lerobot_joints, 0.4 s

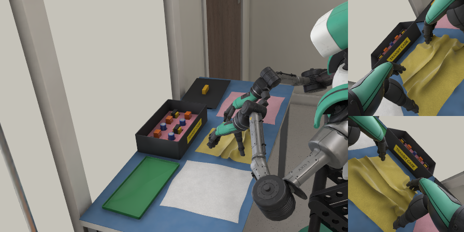R joints 49 43 -46 133 33 -91 49, 459 -91 34, 0 1 -100, 97 22 0, 96, tips 15 -12 123, 21 106 124, 4 105 126, -13 107 122, -28 104 102. L joints 58 48 -55 133 36 -85 52, 461 86 33, 2 0 -100, -96 27 -2, 96, tips 15 11 123, 21 -105 124, 4 -105 125, -12 -106 122, -28 -104 103. Torso joints 167. Base. Camera 112 1230 849, 38 -78 -49, -92 -39 -8
{"right_j1.pos": 49.1, "right_j2.pos": 42.8, "right_j3.pos": -45.7, "right_j4.pos": 132.9, "right_j5.pos": 32.6, "right_j6.pos": -91.2, "right_j7.pos": 49.1, "right_grip.pos": 100, "right_thumb_x.pos": 15.3, "right_thumb_y.pos": -11.7, "right_thumb_z.pos": 123.1, "right_index_x.pos": 21.1, "right_index_y.pos": 106.1, "right_index_z.pos": 123.8, "right_middle_x.pos": 4.3, "right_middle_y.pos": 105.3, "right_middle_z.pos": 125.7, "right_ring_x.pos": -12.6, "right_ring_y.pos": 106.6, "right_ring_z.pos": 121.6, "right_little_x.pos": -27.8, "right_little_y.pos": 104.3, "right_little_z.pos": 102.2, "left_j1.pos": 58.2, "left_j2.pos": 47.8, "left_j3.pos": -55.2, "left_j4.pos": 132.6, "left_j5.pos": 36.4, "left_j6.pos": -85.3, "left_j7.pos": 52.5, "left_grip.pos": 100, "left_thumb_x.pos": 14.9, "left_thumb_y.pos": 11.2, "left_thumb_z.pos": 123.3, "left_index_x.pos": 21.3, "left_index_y.pos": -105.2, "left_index_z.pos": 124.4, "left_middle_x.pos": 4.0, "left_middle_y.pos": -104.7, "left_middle_z.pos": 125.4, "left_ring_x.pos": -12.5, "left_ring_y.pos": -105.6, "left_ring_z.pos": 122.0, "left_little_x.pos": -28.2, "left_little_y.pos": -103.7, "left_little_z.pos": 102.6, "t1.pos": 167.0, "forward.pos": 0.0, "left.pos": 0.0, "turn_left.pos": 0.0}

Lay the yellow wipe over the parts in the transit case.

{"right_j1.pos": 49.1, "right_j2.pos": 42.7, "right_j3.pos": -45.7, "right_j4.pos": 132.8, "right_j5.pos": 32.6, "right_j6.pos": -91.2, "right_j7.pos": 49.0, "right_grip.pos": 100, "right_thumb_x.pos": 15.2, "right_thumb_y.pos": -11.9, "right_thumb_z.pos": 123.0, "right_index_x.pos": 21.0, "right_index_y.pos": 106.4, "right_index_z.pos": 124.2, "right_middle_x.pos": 4.3, "right_middle_y.pos": 106.3, "right_middle_z.pos": 125.7, "right_ring_x.pos": -12.5, "right_ring_y.pos": 106.8, "right_ring_z.pos": 122.0, "right_little_x.pos": -27.7, "right_little_y.pos": 103.6, "right_little_z.pos": 102.5, "left_j1.pos": 58.1, "left_j2.pos": 47.7, "left_j3.pos": -55.3, "left_j4.pos": 132.4, "left_j5.pos": 36.3, "left_j6.pos": -85.1, "left_j7.pos": 52.4, "left_grip.pos": 100, "left_thumb_x.pos": 14.8, "left_thumb_y.pos": 10.6, "left_thumb_z.pos": 123.3, "left_index_x.pos": 21.2, "left_index_y.pos": -104.4, "left_index_z.pos": 124.8, "left_middle_x.pos": 4.0, "left_middle_y.pos": -105.5, "left_middle_z.pos": 125.4, "left_ring_x.pos": -12.4, "left_ring_y.pos": -105.6, "left_ring_z.pos": 122.0, "left_little_x.pos": -27.6, "left_little_y.pos": -103.1, "left_little_z.pos": 103.0, "t1.pos": 167.0, "forward.pos": 0.1, "left.pos": 0.0, "turn_left.pos": 0.0}
